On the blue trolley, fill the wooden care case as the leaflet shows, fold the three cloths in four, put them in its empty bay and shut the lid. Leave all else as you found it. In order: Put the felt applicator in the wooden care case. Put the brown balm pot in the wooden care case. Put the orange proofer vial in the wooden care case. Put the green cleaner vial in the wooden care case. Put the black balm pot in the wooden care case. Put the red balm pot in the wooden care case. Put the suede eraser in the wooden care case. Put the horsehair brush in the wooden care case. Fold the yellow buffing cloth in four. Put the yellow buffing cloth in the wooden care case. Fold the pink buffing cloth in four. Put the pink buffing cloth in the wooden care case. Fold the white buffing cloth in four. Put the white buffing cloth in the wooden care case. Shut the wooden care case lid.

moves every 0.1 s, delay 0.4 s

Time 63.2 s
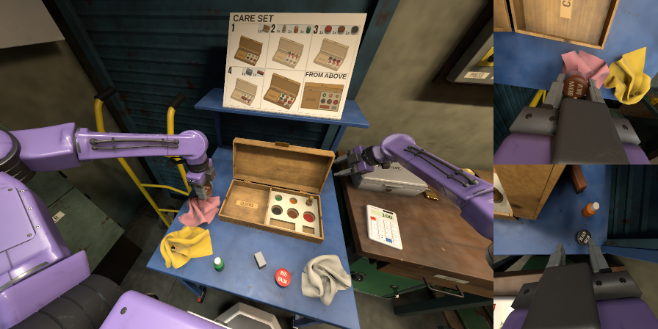C544 R594625373459582540500457590045e610567267 L462624342500600499476499403044e396542296

hold
hold
hold
hold
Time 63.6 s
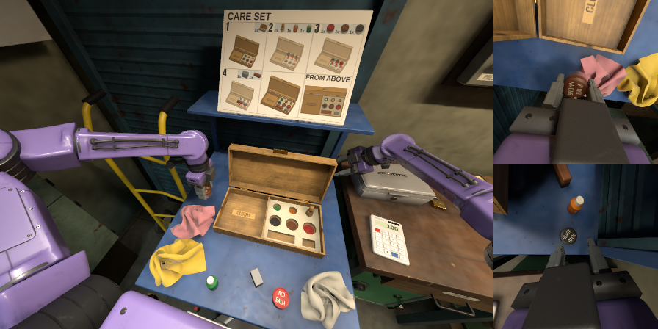C544 R594624373459582540499456590045e611567269 L462624342500600499476500403044e396543297

hold
R499498498
R497500501499502502500
R494502503497505504497
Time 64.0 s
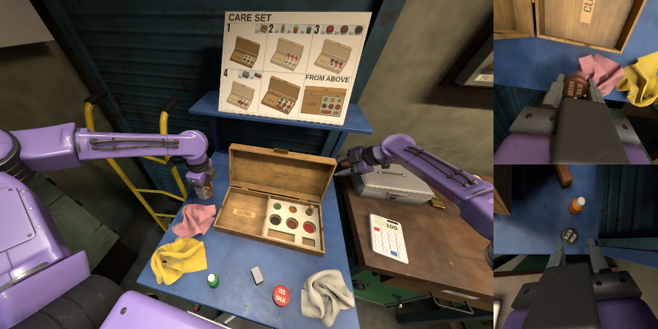C544 R594625373459582540500456590045e611567268 L462624342500600499476499403044e396542296

R489503505495510507500
R485502506494513509500
R482502507493515510500
R481503508492516510500
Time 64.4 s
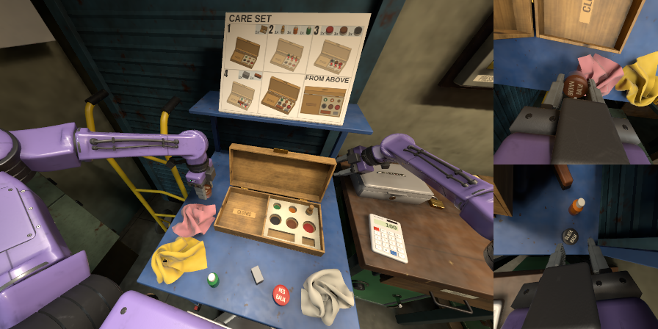C544 R593625374458582540502457590042e610567269 L462624342500600499476500403044e396543297

R481504508492516511500
R481503508492516511497
R481503507492516511500
R481502507492516511500
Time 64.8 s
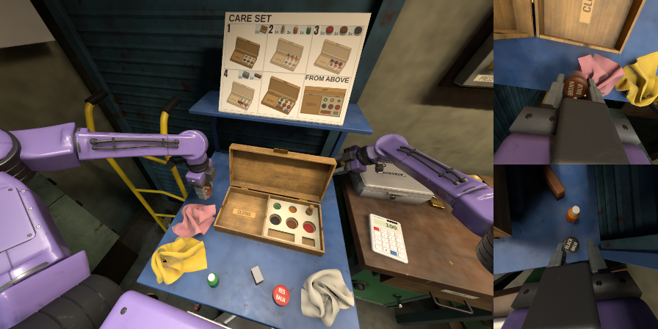C544 R588626376456580540521466591042e608568271 L462624342500600500476500403044e396543297

R481503508493516511500
R481502508493516511497
R481503508492516511500
R481503507492516511500
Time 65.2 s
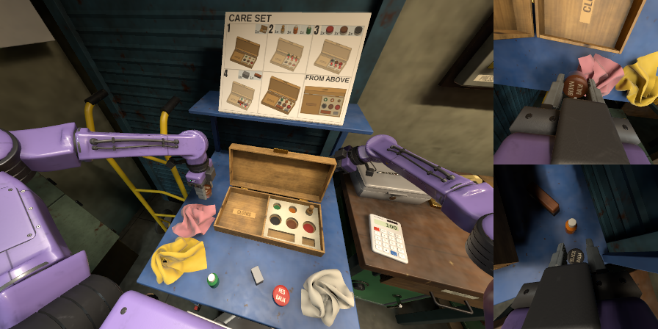C544 R582627379453578541542478588039e605568273 L462624342500600499476500403044e396543297

R484502506494513509500
R488502505496510507500
R493501503497506504500
hold
